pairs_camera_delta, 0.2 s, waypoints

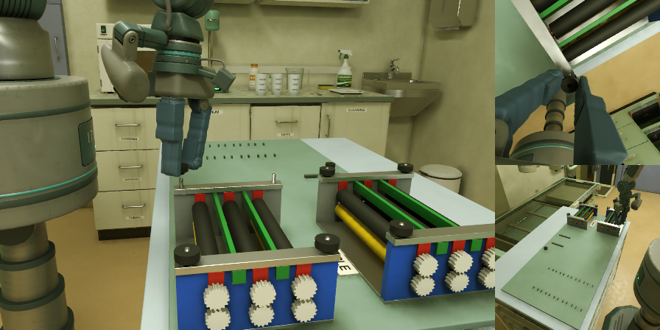R -108 3 568, -8 98 18, -56 11 -82, 24. Base. Camera 296, 1 -96 -28

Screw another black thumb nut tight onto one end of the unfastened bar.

position x=+1 y=+3 z=+0 rotation rx=+0.0 ry=+0.0 rz=-0.1 grip=-24 | base forward=+0 left=+0 turn_left=+0.0
